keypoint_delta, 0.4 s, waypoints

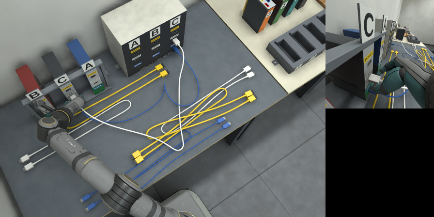R -328 1025 459, -32 79 52, 85 0 52, 14, tips 12 21 104, 13 58 106, 6 36 60. Base. Camera 1127, 0 92 38, 100 0 0

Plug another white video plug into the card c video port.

R513504488500497504491497500t501506500i499494500m500500502 B500500500
